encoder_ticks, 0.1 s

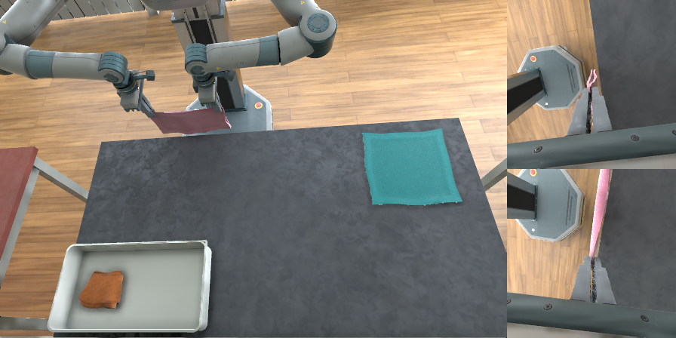R joints 84 35 -100 122 -96 82 -3, 456 -127 153, -11 0 -99, 99 0 -11, 4. L joints 74 35 -88 121 82 -92 -4, 456 123 153, -11 0 -99, 99 0 -11, 4. Torso joints 798. Base. Camera 1167 357 1056, -45 -11 -89, 0 99 -12
3001,2446,914,3436,961,2976,2018,4,2893,2443,1052,3430,2977,1006,2007,4,798,0,0,2048

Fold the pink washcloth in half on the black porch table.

2963,2436,895,3385,998,2959,1972,2,2853,2436,1039,3381,3002,1019,1968,2,797,0,0,2048
